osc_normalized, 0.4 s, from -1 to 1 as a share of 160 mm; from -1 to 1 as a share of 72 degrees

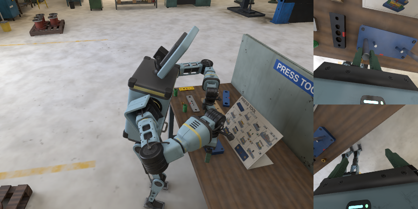R 343 -350 316, 0 1 -100, 0 -100 -1, 110. L 348 125 144, 0 0 -100, 38 -93 0, 22. Base. Camera 250 -1042 1087, -18 78 -60, 97 23 0

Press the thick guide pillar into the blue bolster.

[0.001, -0.002, -0.006, 0.000, 0.000, 0.000, -1.00, 0.007, -0.005, 0.084, 0.000, 0.000, 0.000, 1.00, 0.000, 0.000, 0.000]
